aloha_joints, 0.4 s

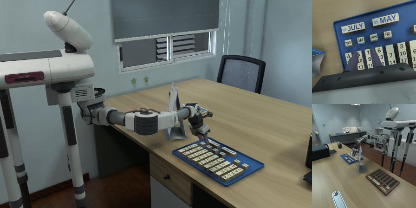R joints 68 96 -97 106 -96 59 25, 802 -109 829, 40 11 -91, 26 -96 0, 35. Torso joints 569. Base. Camera 64 -1351 1558, 33 88 -34, 93 -36 -3
[1.189, 1.681, -1.698, 1.847, -1.679, 1.021, 0.442, 0.32, 0.569, 0.000, 0.000, 0.000]

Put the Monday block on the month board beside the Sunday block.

[1.120, 1.610, -1.718, 1.646, -1.689, 0.952, 0.310, 0.32, 0.569, 0.000, 0.000, 0.000]
